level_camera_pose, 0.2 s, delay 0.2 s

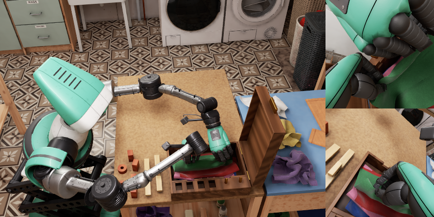R 50 1085 817, -4 99 -11, -7 11 99, 0, tips 14 46 122, 22 56 126, 3 48 125, -12 47 122, -28 49 110. L 184 1094 834, 32 95 -6, -4 7 100, 0, tips 14 -37 125, 19 -50 125, 4 -49 126, -12 -47 122, -27 -49 109. Base. Camera 1171, -3 70 72, 100 4 0
R512771454496599489493511599000t500500500i500500500m500500500r500500500l500500500 L546773458532595494496507600000t500500500i500500500m500500500r500500500l500500500 B500500500

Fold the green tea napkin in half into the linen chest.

R512767457496600493494507600000t503511495i499490496m501497499r500501500 L545771461531595499495502600000t503480493i500511496m501507497
